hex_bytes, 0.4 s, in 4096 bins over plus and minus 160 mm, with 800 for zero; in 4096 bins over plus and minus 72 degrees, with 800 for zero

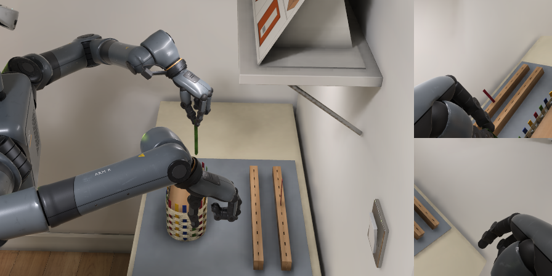R 22 829 984, 0 100 0, 99 0 17, 45, tips 17 5 123, 27 88 125, 6 44 74, -13 40 67. L -23 869 1442, 5 100 -8, -92 8 38, 0, tips 16 -40 123, 24 -50 124, 6 -45 64, -14 -42 57. Base. Camera 1134, 0 54 84, 100 0 0

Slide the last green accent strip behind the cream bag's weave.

80080080080080080088A8008008008008008008008008008008008007E3A1A8F57FA809881FFF800800800800800800800800800800800800800800800
